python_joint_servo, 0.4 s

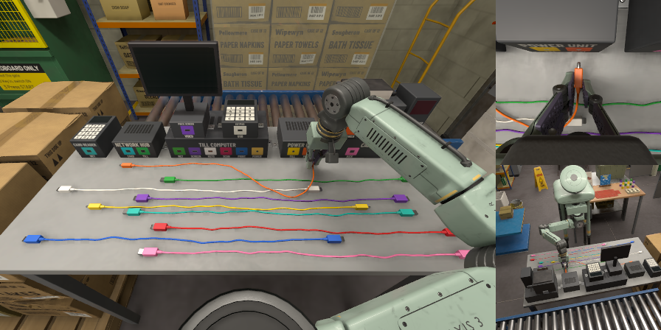R joints 80 95 -78 109 91 -87 30, 707 -201 48, 26 0 -97, 0 -100 0, 12. Torso joints 615. Base. Head 0 45. Camera 237 0 497, 71 0 -71, 0 -100 0
arm.servo_j([1.403, 1.650, -1.359, 1.907, 1.586, -1.517, 0.519])
arm.gripper.move(0.012)
torso.move(0.615)
base.move(0.000, 0.000, 0.000)
head.move(0.000, 0.785)

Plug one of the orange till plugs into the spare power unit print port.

arm.servo_j([1.372, 1.650, -1.363, 1.868, 1.580, -1.517, 0.510])
arm.gripper.move(0.000)
